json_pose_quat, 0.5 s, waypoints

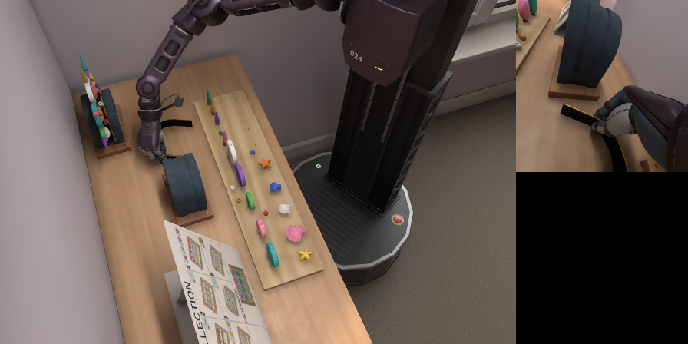R 498 -370 26, -9 18 -98, 90 43 0, 0, tips 13 32 105, 20 43 106, 5 44 106, -9 34 55, -18 33 50. Base. Camera 947 365 1215, -41 -35 -84, -65 76 0
{"arm": {"position": [0.498, -0.370, 0.026], "rotation": [0.088, -0.530, -0.842, -0.052], "gripper": 0.000, "thumb": [0.013, 0.032, 0.105], "index": [0.020, 0.043, 0.106], "middle": [0.005, 0.044, 0.106], "ring": [-0.009, 0.034, 0.055], "little": [-0.018, 0.033, 0.050]}, "base": [0.000, 0.000, 0.000]}

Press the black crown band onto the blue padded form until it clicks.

{"arm": {"position": [0.499, -0.369, 0.059], "thumb": [0.016, 0.056, 0.094], "index": [0.016, 0.032, 0.101], "middle": [0.004, 0.032, 0.099], "ring": [-0.009, 0.034, 0.052], "little": [-0.017, 0.033, 0.047]}, "base": [0.000, 0.000, -0.001]}
